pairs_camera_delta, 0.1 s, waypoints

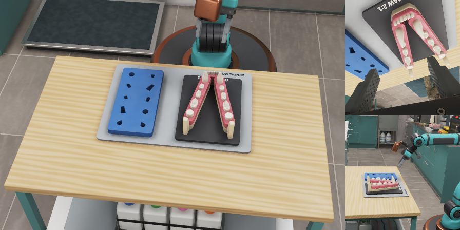R 115 -235 1433, -15 93 35, 94 24 -24, 70. Camera 1983, -1 -66 -76

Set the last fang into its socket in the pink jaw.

position x=+0 y=-3 z=-4 rotation rx=+0.9 ry=-0.3 rz=+0.3
